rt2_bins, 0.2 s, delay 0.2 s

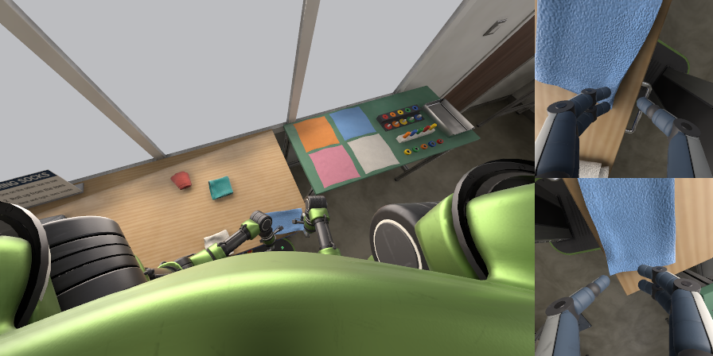R 230 -215 858, 10 2 -99, 99 -9 10, 38, tips 0 -28 145, 12 27 147, -12 27 146. L 184 -14 833, 7 2 -100, -92 -39 -8, 36, tips 0 27 145, 12 -26 146, -12 -26 146. Base. Head -5 66. Camera 90 -6 1821, 41 -4 -91, -9 -100 0

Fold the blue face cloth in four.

0 128 128 127 128 128 128 177 128 128 128 128 128 128 128 128 128 128 128 128 128 128 128 182 128 128 128 128 128 128 128 128 128 128 128 128 128 128
